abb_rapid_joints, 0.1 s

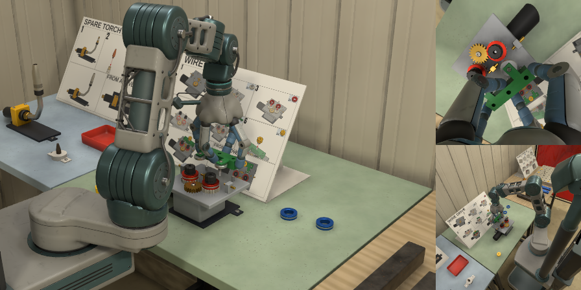R joints 63 -86 14 105 0 61 17, 474 -9 967, 0 0 -100, 100 9 0, 18, tips 0 -18 157, 62 0 157, 0 19 157, -61 0 157. Torso joints 574. Base. Camera -473 -1022 1631, 62 66 -42, 73 -68 -1
MoveAbsJ [63.5,-85.8,13.7,104.6,0.2,61.5,17.3], vmax, fine, tool0;
g_MoveTo 17.9;
Set_thumb [0.0,-18.1,156.9];
Set_index [62.1,0.0,157.1];
Set_middle [0.0,18.8,157.4];
Set_ring [-61.0,0.0,157.4];
Set_torso [574.3];
Set_base [0.0,0.0,0.0];

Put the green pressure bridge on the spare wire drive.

MoveAbsJ [63.5,-85.8,14.2,105.1,0.2,60.4,17.6], vmax, fine, tool0;
g_MoveTo 2.9;
Set_thumb [0.0,-3.4,149.0];
Set_index [36.0,0.0,154.2];
Set_middle [0.0,-4.9,144.4];
Set_ring [-35.9,0.0,154.5];
Set_base [0.2,0.0,0.0];
